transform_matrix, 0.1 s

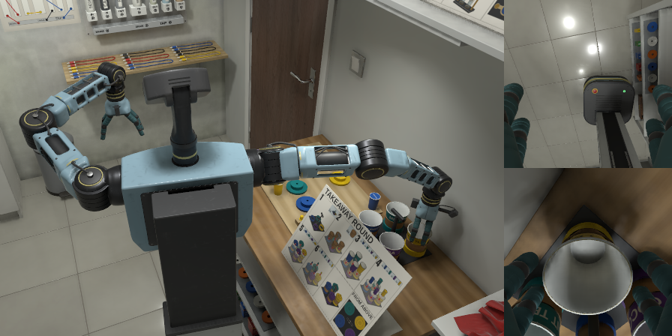R 54 -779 100, 0 0 -100, -78 62 0, 88, tips 19 -52 131, 19 52 131, -19 52 131, -19 -52 131. L 524 181 329, 0 0 -100, 0 -100 0, 112, tips 19 66 131, 19 -66 131, -19 -66 131, -19 66 131. Base. Camera -886 54 1207, 77 -19 -61, -23 -97 2
right matrix: -0.623 -0.782 -0.002 0.054 -0.782 0.623 -0.002 -0.779 0.003 0.000 -1.000 0.100; gripper: 0.088; thumb: 0.019 -0.052 0.131; index: 0.019 0.052 0.131; middle: -0.019 0.052 0.131; ring: -0.019 -0.052 0.131
left matrix: 1.000 0.000 -0.002 0.524 0.000 -1.000 0.002 0.181 -0.002 -0.002 -1.000 0.329; gripper: 0.112; thumb: 0.019 0.066 0.131; index: 0.019 -0.066 0.131; middle: -0.019 -0.066 0.131; ring: -0.019 0.066 0.131
base: 0.000 0.000 0.000

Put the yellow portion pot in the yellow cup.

right matrix: -0.626 -0.780 -0.003 0.057 -0.780 0.626 -0.002 -0.776 0.003 0.001 -1.000 0.149; gripper: 0.089; middle: -0.019 0.053 0.131
left matrix: 1.000 0.000 -0.001 0.524 0.000 -1.000 0.002 0.181 -0.001 -0.002 -1.000 0.329
